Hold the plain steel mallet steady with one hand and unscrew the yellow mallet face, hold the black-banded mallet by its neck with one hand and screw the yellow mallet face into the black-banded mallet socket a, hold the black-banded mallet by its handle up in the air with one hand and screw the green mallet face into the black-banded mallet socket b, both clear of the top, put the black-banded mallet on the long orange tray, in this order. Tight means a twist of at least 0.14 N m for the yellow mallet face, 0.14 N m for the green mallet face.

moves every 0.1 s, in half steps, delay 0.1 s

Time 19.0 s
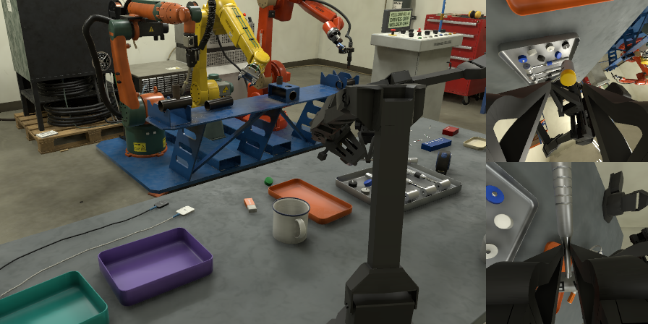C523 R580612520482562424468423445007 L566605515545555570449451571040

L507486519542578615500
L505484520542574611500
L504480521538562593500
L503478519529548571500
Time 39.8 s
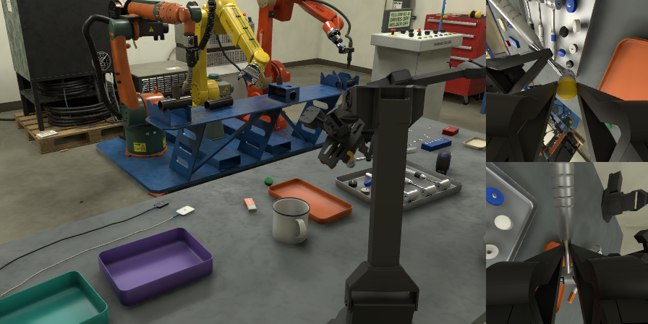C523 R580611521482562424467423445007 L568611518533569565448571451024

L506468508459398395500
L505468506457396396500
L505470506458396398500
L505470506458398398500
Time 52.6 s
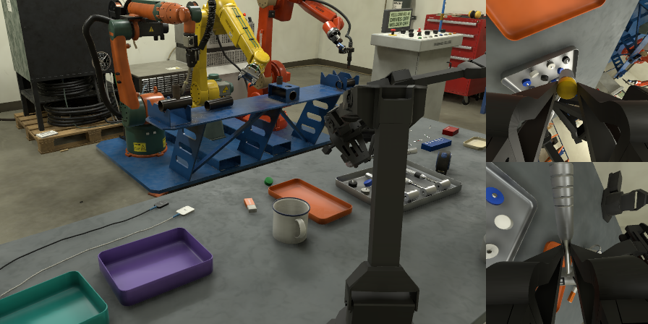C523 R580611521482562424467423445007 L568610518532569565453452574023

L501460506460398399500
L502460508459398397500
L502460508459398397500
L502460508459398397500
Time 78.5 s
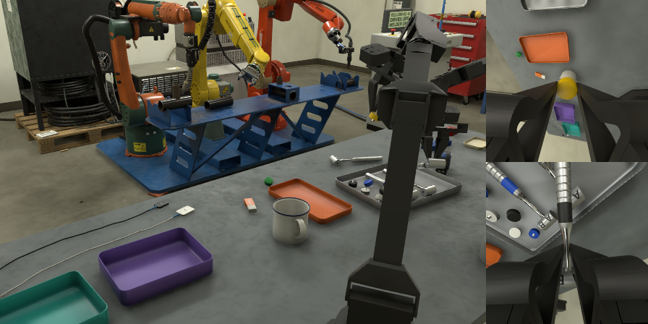C523 R626618524495591459597495477007 L574577490470595504541517410023

R419448402444562479500
R418450405443560475500
R418450409442558473500
R418448413438556471500 L501482497506500499500
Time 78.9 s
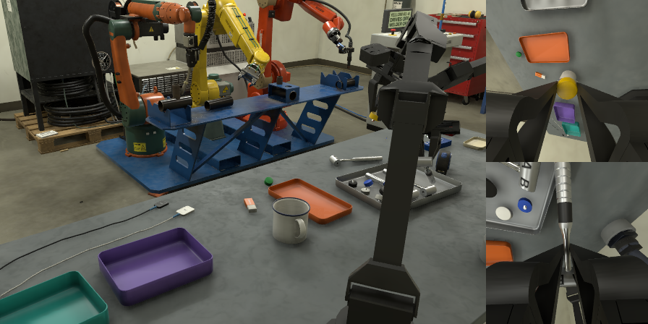C523 R615613510489578438581471449007 L574577490470595504541517410023

R418446418437554469500 L504478494509498500500
R418444421436550467500 L509472487515496499500
R419442424435548463500 L521468471525488501500
R423440431435544463500 L533464454536480500500
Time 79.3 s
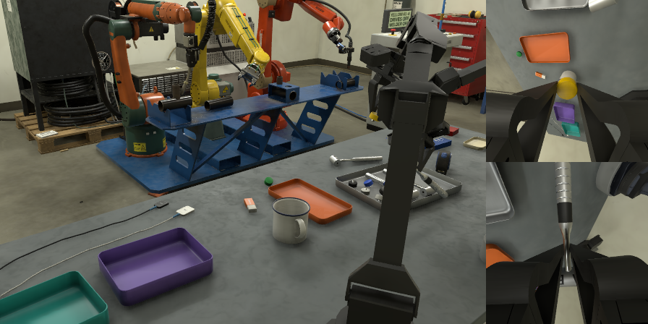C523 R603609498481558421554439442007 L574577490470595505542518411023

R429438439437538464500 L540470442544476498500
R435438450441534467500 L541484439546476495500
R446440460452526475500 L525500452540480495500
R458446470462518483500 L509514469530486496500
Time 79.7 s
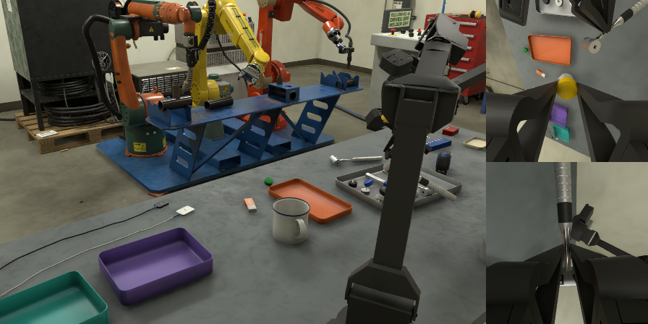C523 R593605490472537411525413457007 L580576483468593518553533422023

R471454479 L493518486519492497500
L487514496512494496500
R490464489491502504500
hold
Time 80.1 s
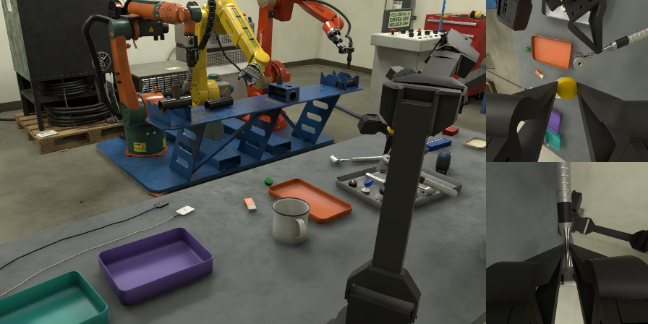C523 R588602487468527409513406468007 L581582480468591525558540429023

L489482496
hold
hold
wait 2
L496488496511496490500
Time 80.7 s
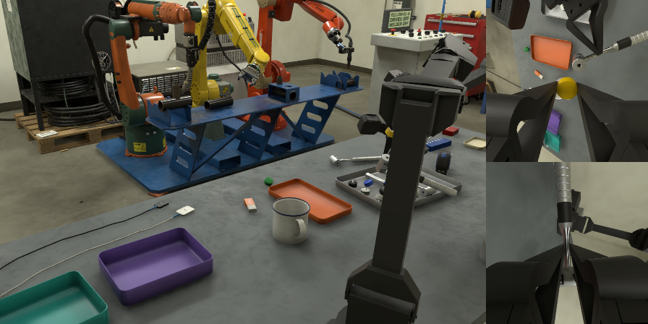C523 R588602487468526409512406469007 L581583480468591525558540429023

L497498495515494481500
L500514496521490471500
L500526496525488465500
L501528497525488465500
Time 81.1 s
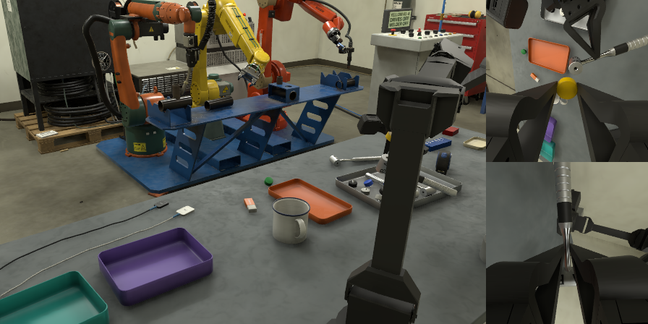C523 R588602487468526409512406469007 L581586480475592529564538433023

L501520497522490469500
L501506497516492478500
L499494498
hold
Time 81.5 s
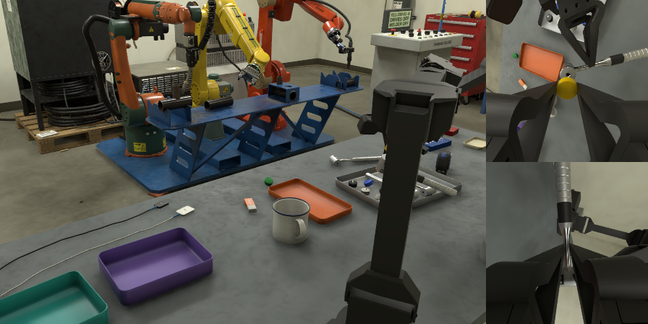C523 R588602486468526409512406469007 L582592480487592536572534440023

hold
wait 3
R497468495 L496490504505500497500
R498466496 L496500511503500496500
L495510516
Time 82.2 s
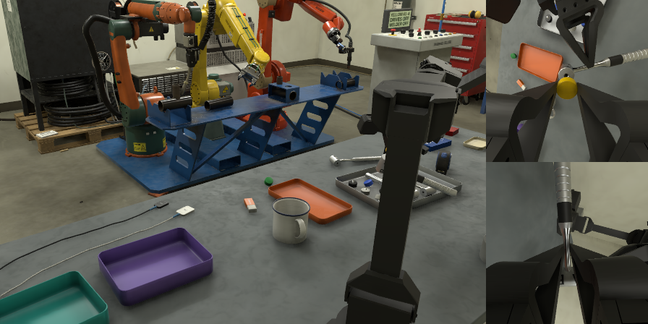C523 R588602486468526409512406469007 L582593480487592536573534440023

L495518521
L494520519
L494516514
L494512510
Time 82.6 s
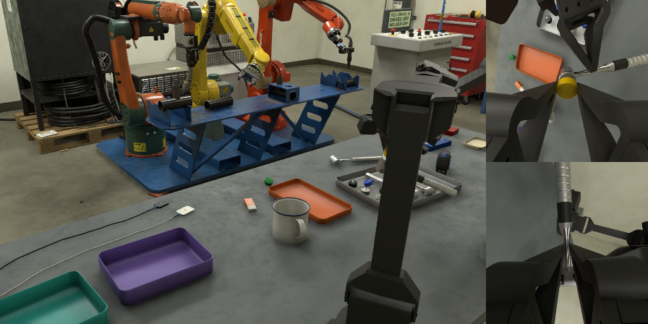C523 R588602486468526409512406469007 L582596482489592537573533440023

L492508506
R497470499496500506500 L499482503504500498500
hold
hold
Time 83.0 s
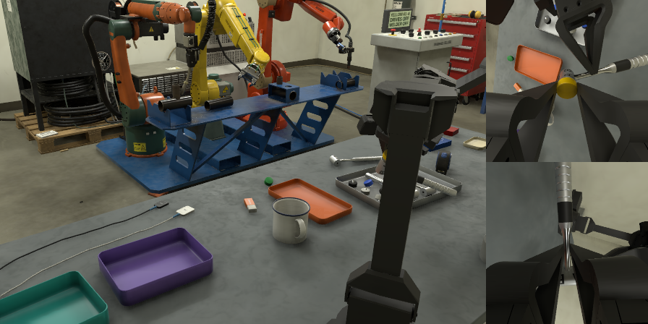C523 R588603487468527409512406468007 L582597483489592537573533440023

hold
hold
R497458495 L503478505504498503500
R496452493 L503478505499496507500
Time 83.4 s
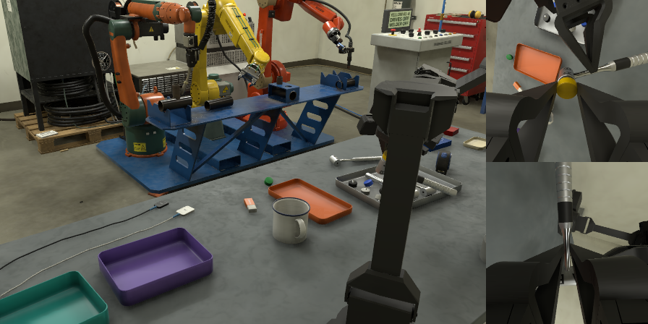C523 R588603487468527409512406468007 L582597482489593536573532440023

R496450493 L504478503497494513500
L504480503496492513500
R496450493496500509500 L501486502496494511500
L496494504
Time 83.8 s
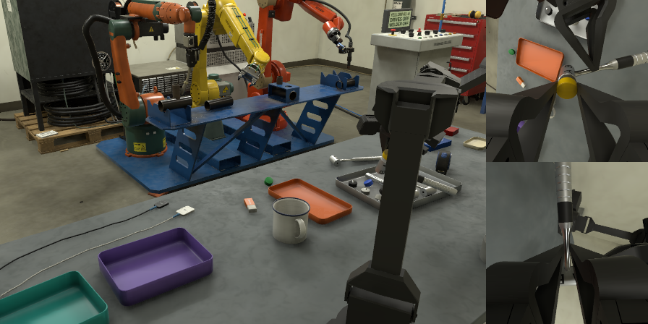C523 R588602487468527409511406468007 L582597482481593531573535441023

L495498507
L496498511
L496500509
hold
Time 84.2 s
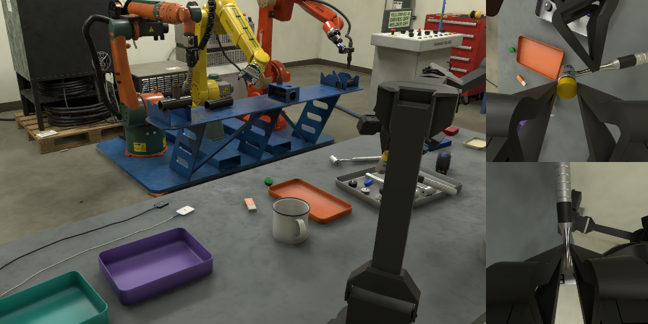C523 R588602487468527409511406468007 L582598482480593530573535441023

L495500507
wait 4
L501492506
L505488506
L506486504504500498500
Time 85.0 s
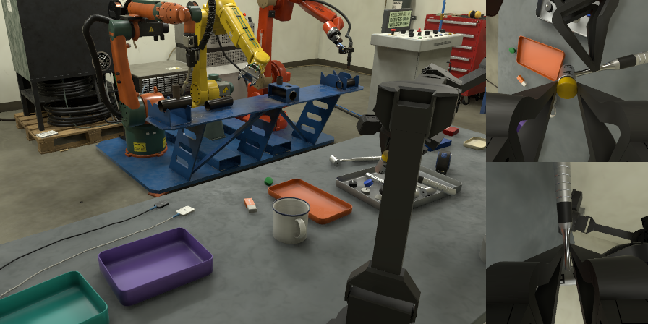C523 R588603487468528409511406468007 L581598483480593531573535441023

L507484501505500497500
L503484501
L498484501
L497484499
L496484502
L497486504504500498500
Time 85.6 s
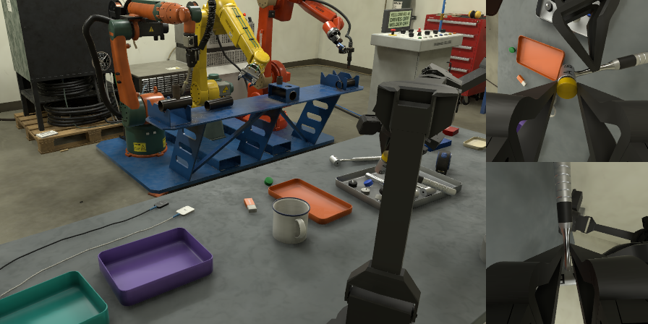C523 R588603487468528409511406467007 L581598483480593531573535441024

L499488507
L503488510
L506488508500508500500
L507484505495544512500
L505482502487586522500
L506484504480618532500
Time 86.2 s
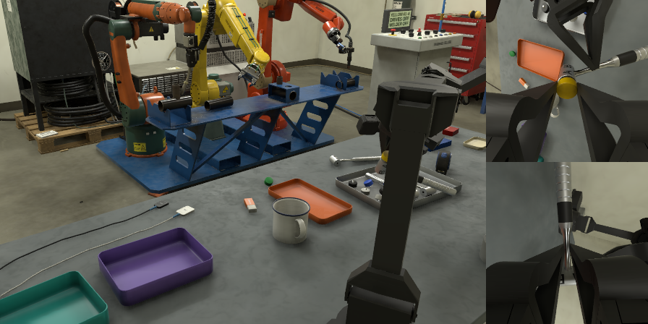C523 R588603487468528409511406468007 L581598483479593530568536436024

L505484506477628534500
L502484504478632536500
L498482501481634534500
L497484499484634535500
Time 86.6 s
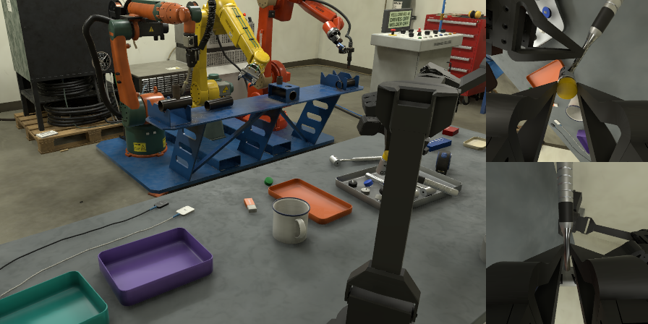C523 R588603486468528409510406468007 L582598483482593531491530405024

L496484497487634536500
L496484496488634538500
L496484497488634539500
L495486498492634542500
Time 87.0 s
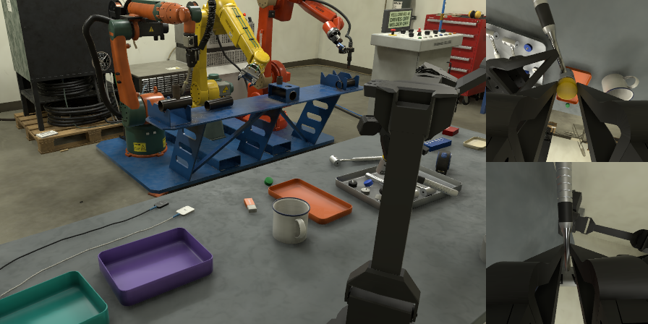C523 R588602486468527409510406468007 L582598483487593533421510439024

L495486498495634543500
L495484498496634545500
L495484498497632547500
L496484497497632551500
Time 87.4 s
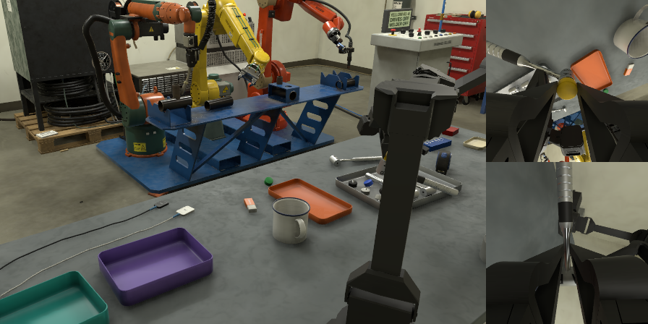C523 R588602486468527409510406468007 L582598483490593536402484514024

L497484499496630554500
L499484498495630556500
L499484498494630559500
L497484499492630560500
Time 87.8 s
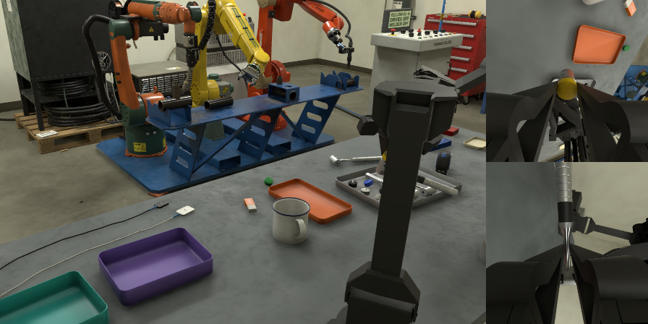C523 R588602486468527409510406468007 L582598483491592538438464570024

L497484499492630560500
L498486501492630560500
L498486501494630559500
L496486500494630559500
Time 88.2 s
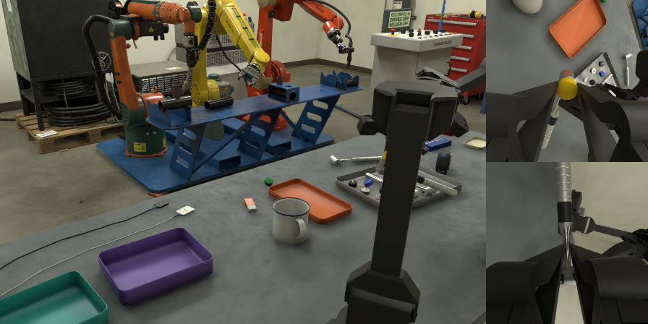C523 R588602486468527409510406468007 L582598483488591540527464590024

L496484500493628557500
L496484500493628557500
L496484500493628557500
L496484500493628557500
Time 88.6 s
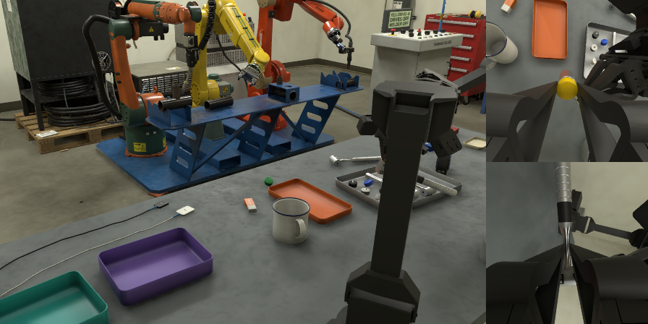C523 R588602486468527409510406468007 L582598483489590542589490545024

L496484500494622555500
L496484500497586538500
L496484500501546520500
L496484500503516505500
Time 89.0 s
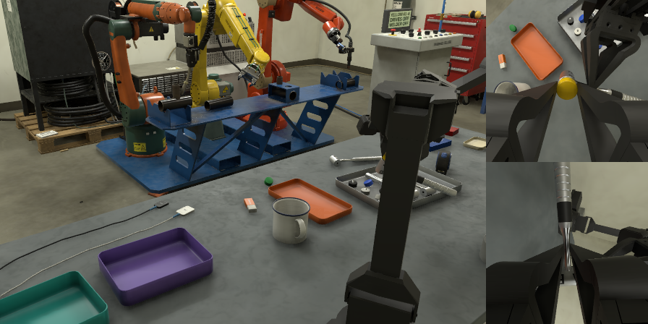C523 R588602486468527409510406468007 L582598483490590543598517487024

hold
L497482499
L502474499
L507466496505502497500
L508458494
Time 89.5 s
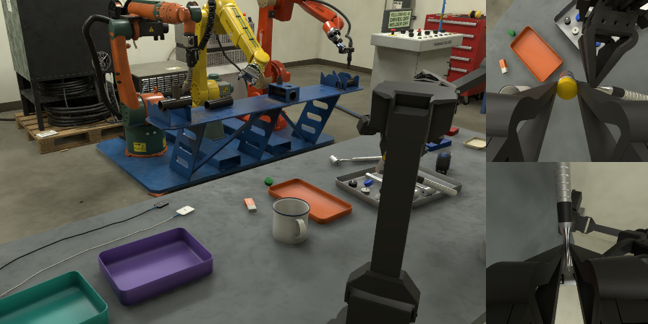C523 R588602486468527409510406468007 L582598483491590543596519481024

L506454495
hold
L506456499
hold
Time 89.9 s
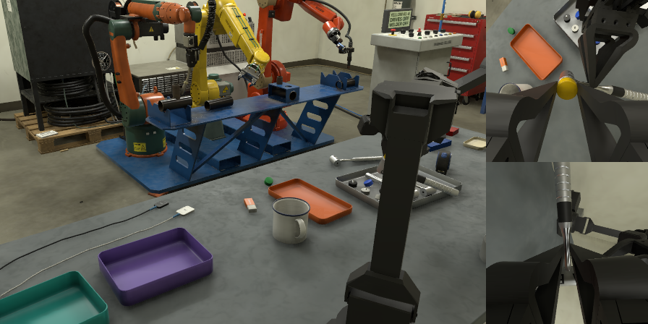C523 R588602485469526409511406469007 L582597482490590542596519480024

L505458502510502497500
hold
L505462502
L505470502508502498500
L504478500506502499513
L504480500
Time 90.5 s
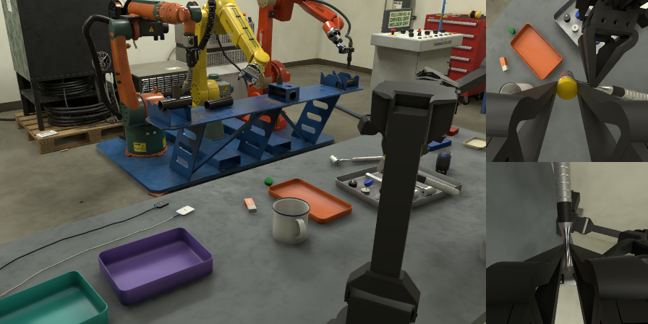C523 R588601485469526409511406469007 L582597481490590541596519480024

hold
hold
L504480500506494495500
L504480500509456478500
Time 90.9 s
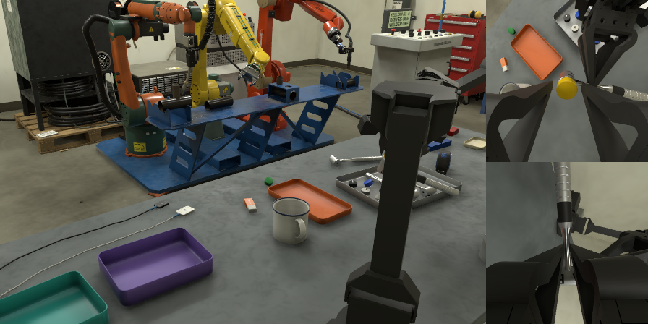C523 R588602485469527409511406469007 L582597481490590542596520480037

L502480499515412459500
L503480501517380445500
L503480501519368439500
L503480501519364439500
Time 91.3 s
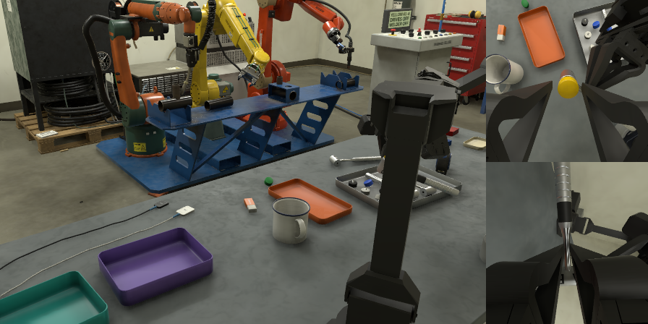C523 R588602485469527409511406469007 L582597481489591541596498529037

L504480504519362439500
L507480505519362439500
L507482505518362437500
L507482505518362437500
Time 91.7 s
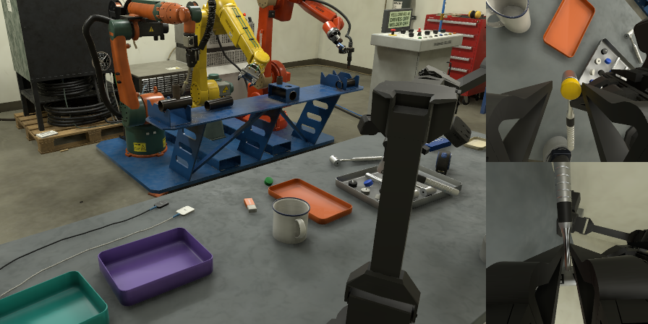C523 R588602485469526409511406469007 L582597480488591539539469586037

L505484506520362436500
L504482507520362436500
L502482508520360436500
L502482508519360435500
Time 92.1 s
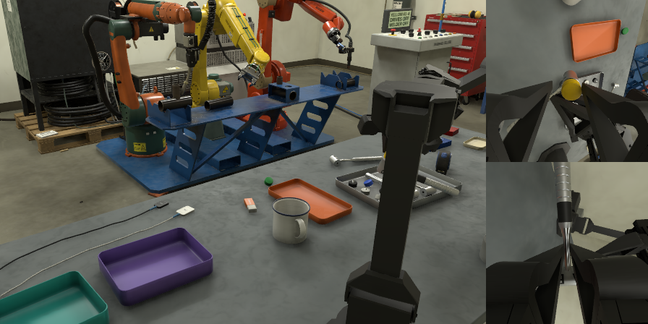C523 R588602485469526409511406469007 L583597480489592537465461585037

L502482508519360435500
L502482508519360435500
L500482509519360435500
L499480507518360437500
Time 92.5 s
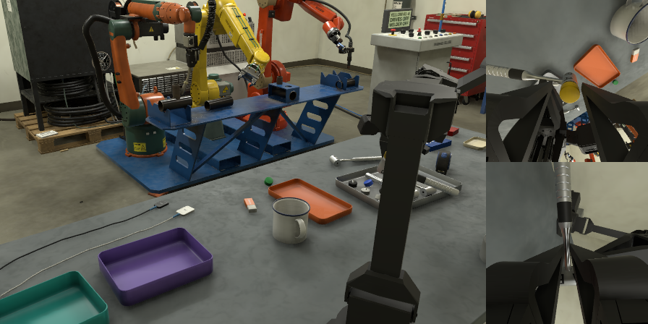C523 R588602485469526409511406469007 L583597480492593537402485516037

L498480505518360437500
L497482504518360437500
L497480504520360436500
L496480502520360436500
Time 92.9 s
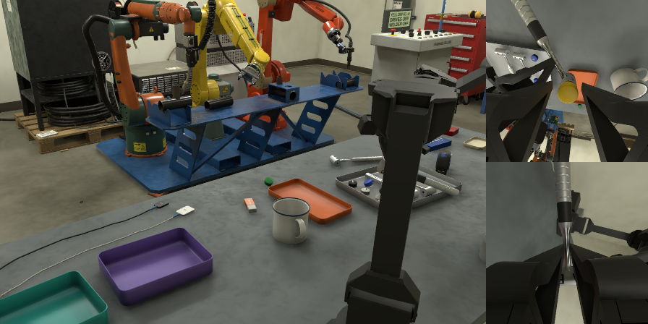C523 R588602485469526409511406469007 L583597481493592538422519440037

L496478502520360436500
L496478502520360436500
L496480500520360436500
L497480499520362438500
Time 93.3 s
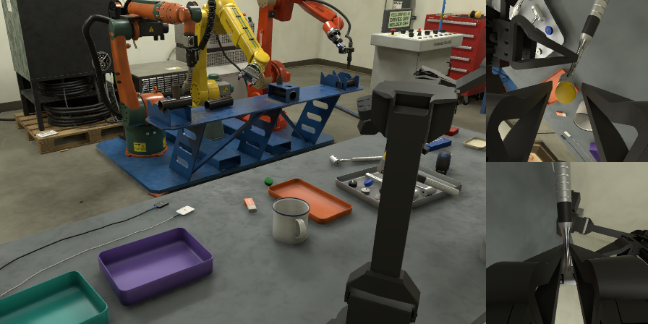C523 R588602485469526409511406469007 L583597481494591540501540408037

L497480499520370441500
L502480499515408459500
L502480499511452477500
hold
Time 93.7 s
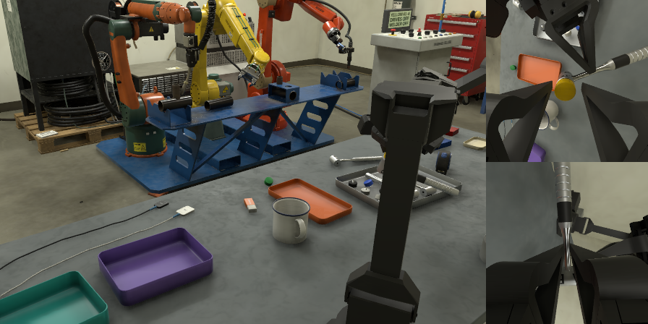C523 R588601485469526409511406469007 L583597482492591542568536436037

hold
L498480501505498497500
L497480504504498498463
hold
hold
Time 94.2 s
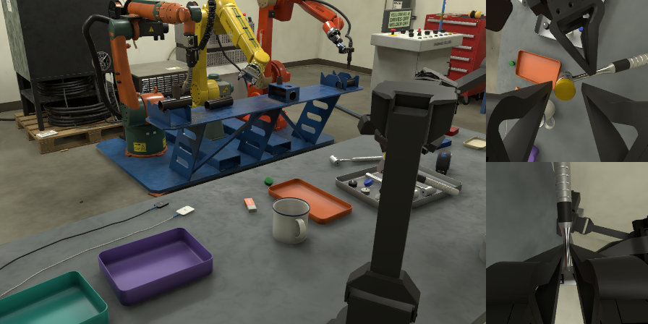C523 R588601485469526409511406469007 L583597482492591542570535438037

hold
hold
hold
L503478505504508500500
L502478504502544517500
